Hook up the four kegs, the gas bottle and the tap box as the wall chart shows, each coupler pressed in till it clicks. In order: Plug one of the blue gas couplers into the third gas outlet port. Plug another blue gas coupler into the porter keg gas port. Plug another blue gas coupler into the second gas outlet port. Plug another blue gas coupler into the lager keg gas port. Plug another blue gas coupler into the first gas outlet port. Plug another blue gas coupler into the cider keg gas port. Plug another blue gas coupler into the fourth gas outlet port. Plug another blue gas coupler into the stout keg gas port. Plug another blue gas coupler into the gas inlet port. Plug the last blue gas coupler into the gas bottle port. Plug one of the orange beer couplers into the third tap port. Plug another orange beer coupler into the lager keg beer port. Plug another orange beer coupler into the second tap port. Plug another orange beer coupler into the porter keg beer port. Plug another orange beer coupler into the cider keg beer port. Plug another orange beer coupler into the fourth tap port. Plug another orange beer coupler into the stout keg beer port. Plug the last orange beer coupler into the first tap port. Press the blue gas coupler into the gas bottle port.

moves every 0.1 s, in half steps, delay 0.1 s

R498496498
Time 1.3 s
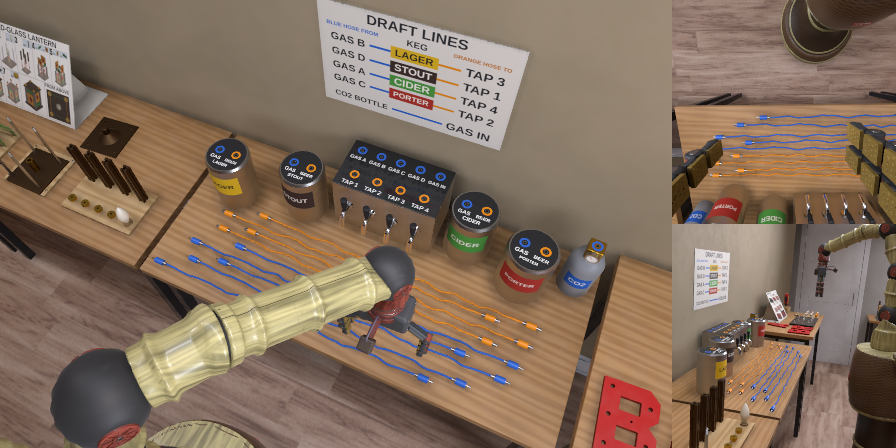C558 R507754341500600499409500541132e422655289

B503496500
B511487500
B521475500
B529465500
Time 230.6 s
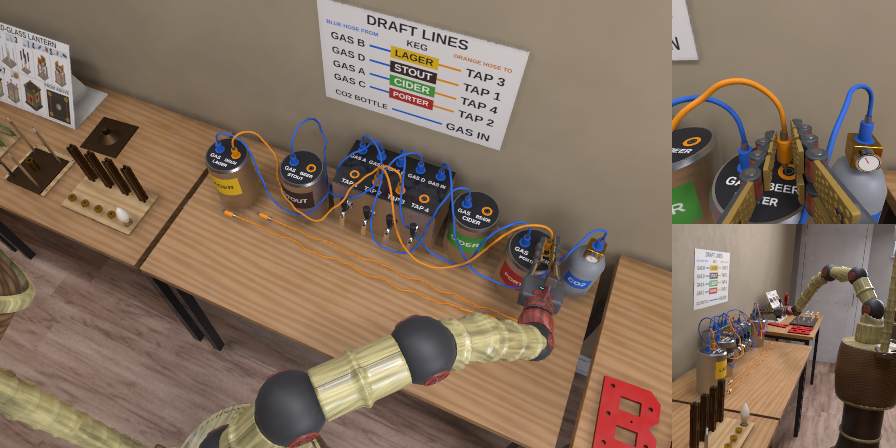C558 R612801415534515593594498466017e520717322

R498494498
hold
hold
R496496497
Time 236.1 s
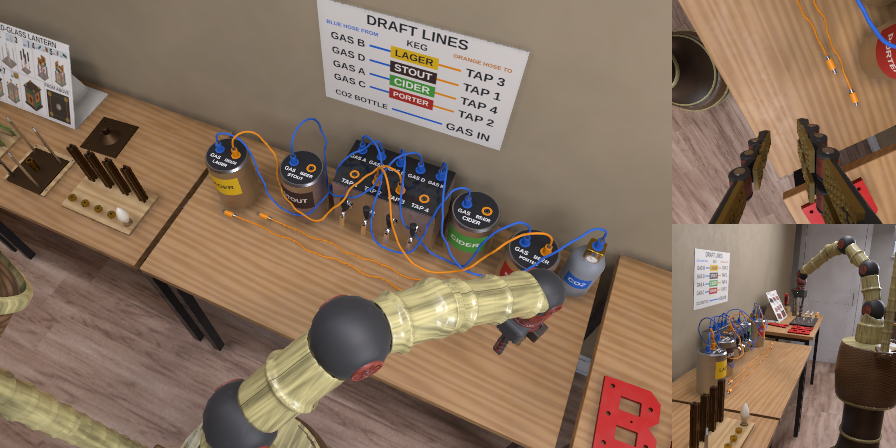C558 R574797352501600499573499568032e492674313

R482632500483456482500
R494634517494464491500
R508630540498472498500
R521616566500480498500
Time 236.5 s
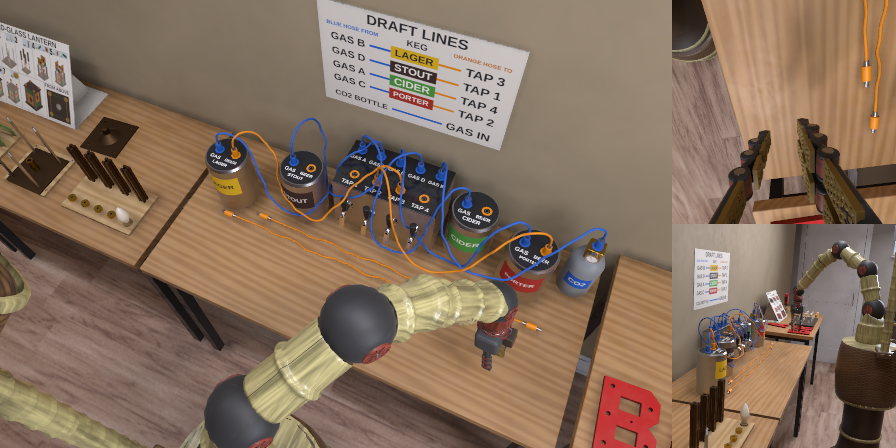C558 R572825354513599492551501586032e495682321

R535594591
R544570605502496498500
R549544612
R547526608
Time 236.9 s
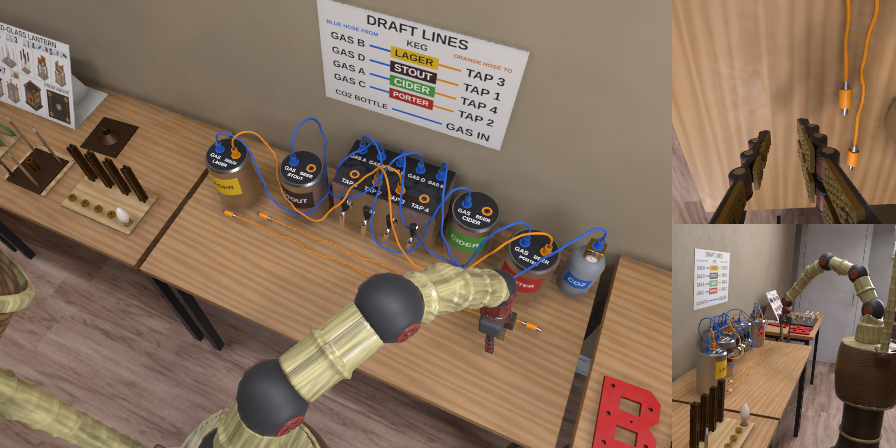C558 R582844376513599492545501589032e508705337

R541510590
R529500567
R515496538
hold
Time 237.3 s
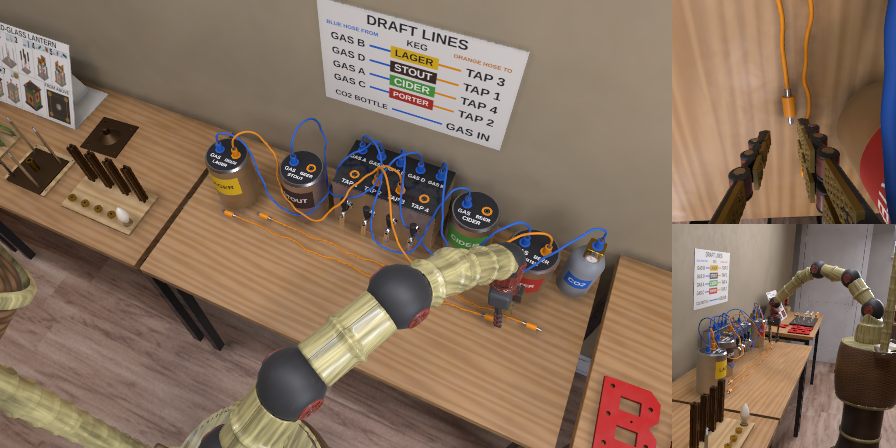C558 R588846390513599493545501589032e512713344

hold
R498494500
hold
hold
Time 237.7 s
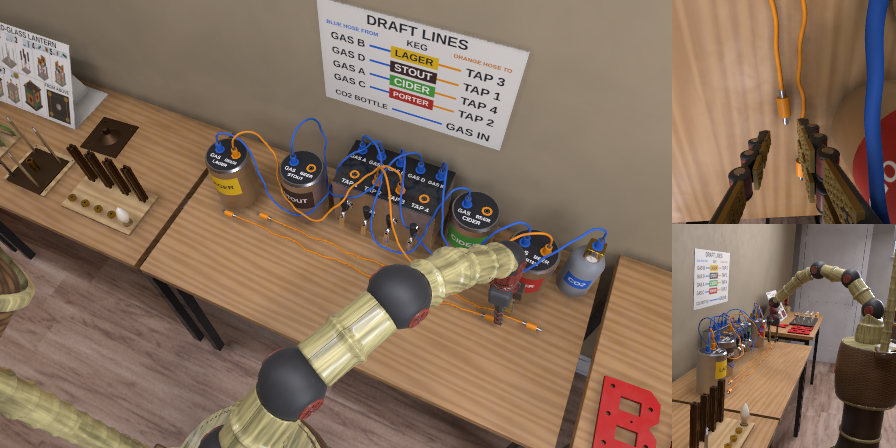C558 R589846391514599493545500589032e512714345

hold
R500496500
hold
R498496500
hold
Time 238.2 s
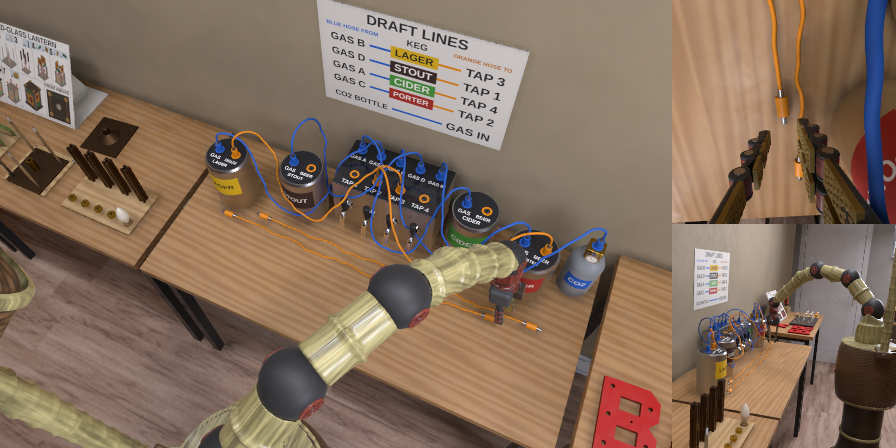C558 R589846391514599493545500589032e512714345

hold
R487506503500496500496
R476516505498492500500
R470524508498490500500
R472524509500492498500
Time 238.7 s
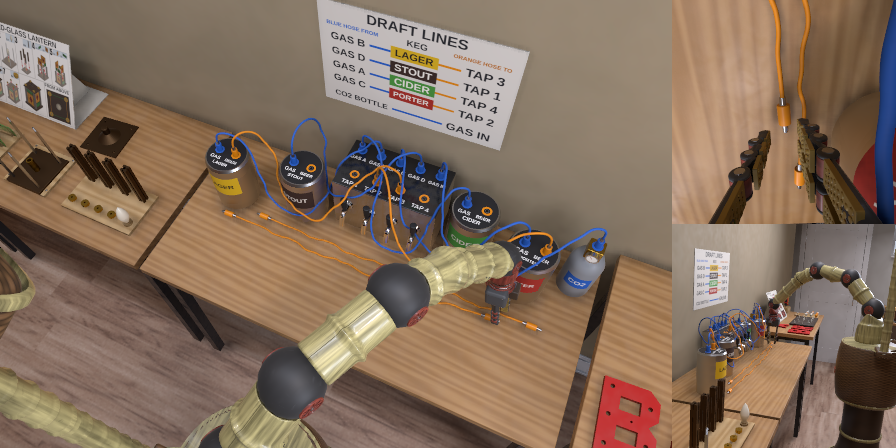C558 R586849392514599493542501591031e511715346

R474524507500494498500
R476524505500496500500
R480520506
R485516505
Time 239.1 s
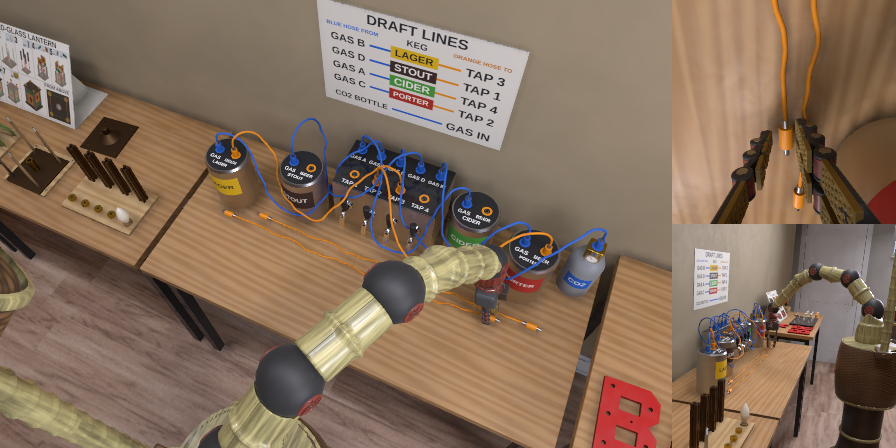C558 R581855394515599494538500593028e510716348

R491510502
R494506501
hold
hold
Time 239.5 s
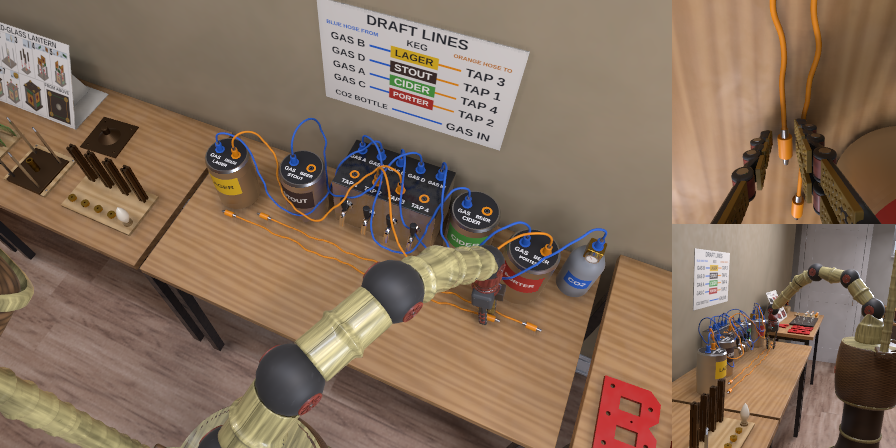C558 R580857395515599494538500592027e509718349

R495506497500500500473
hold
hold
R495504497498500502500
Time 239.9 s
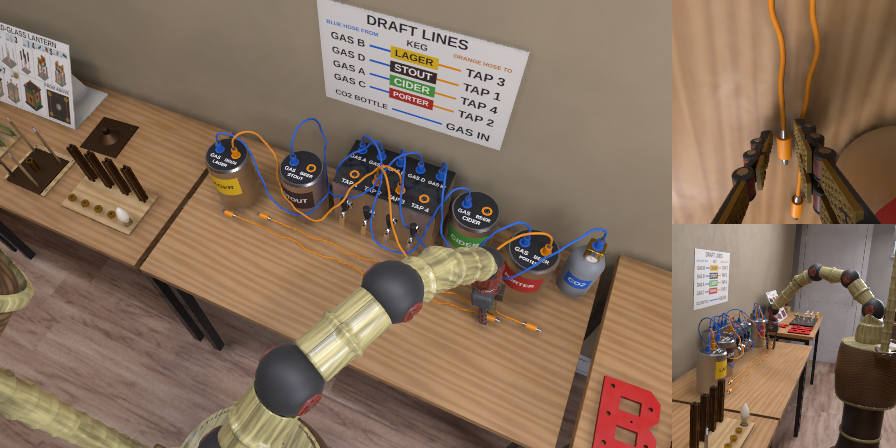C558 R580857395515599495538499592026e509718349

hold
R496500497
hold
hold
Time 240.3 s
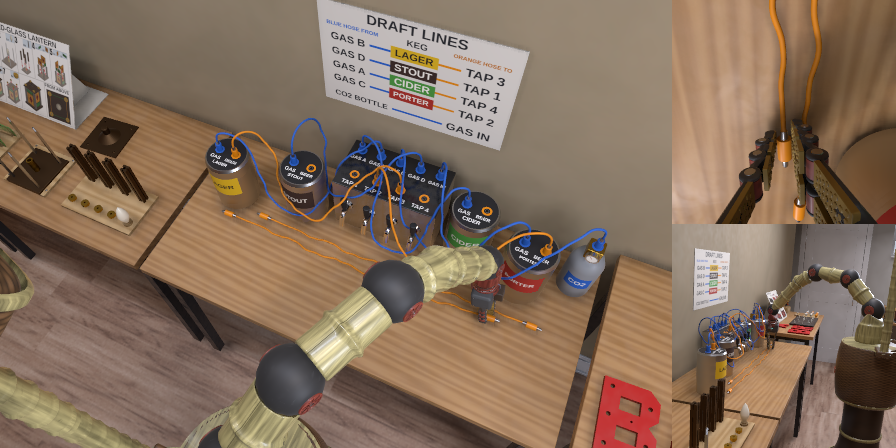C558 R580857395515599494538500592017e510718349

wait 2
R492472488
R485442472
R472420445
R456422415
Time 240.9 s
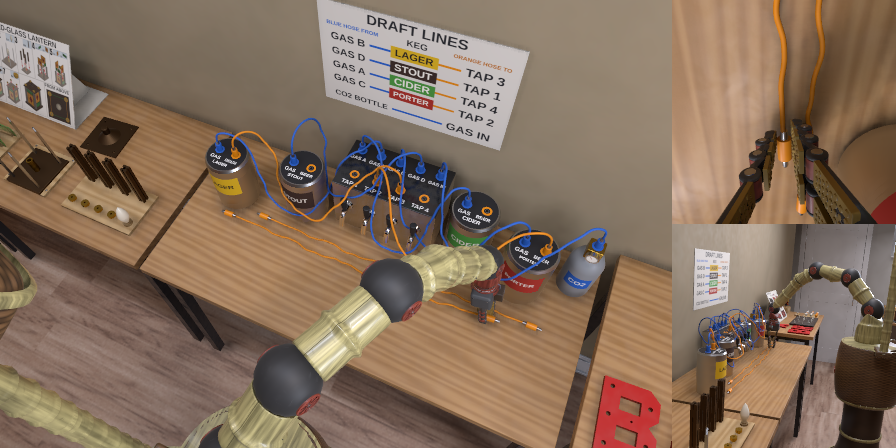C558 R579852393515599494538500592017e508713347

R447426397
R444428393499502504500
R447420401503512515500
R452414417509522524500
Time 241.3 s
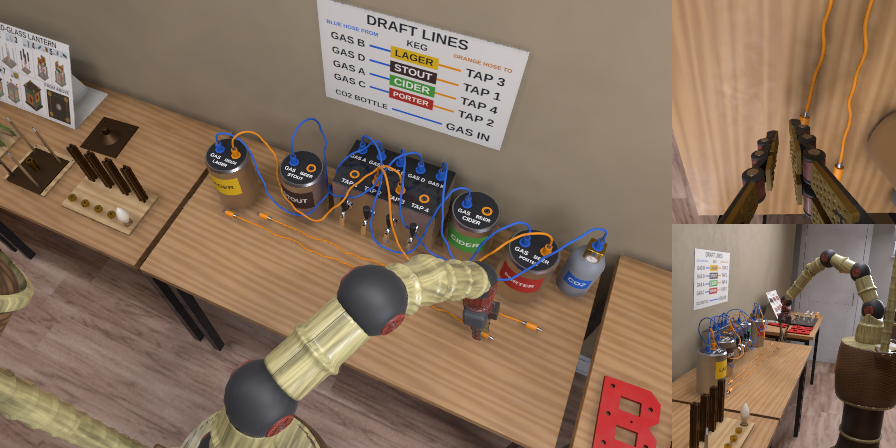C558 R567835370514599495539499592006e497689329

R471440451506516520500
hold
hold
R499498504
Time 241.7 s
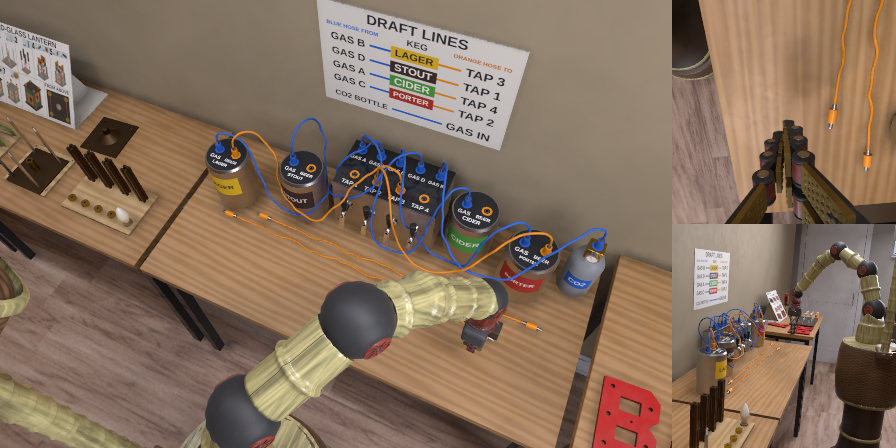C558 R562826361504600499547499588000e495684324

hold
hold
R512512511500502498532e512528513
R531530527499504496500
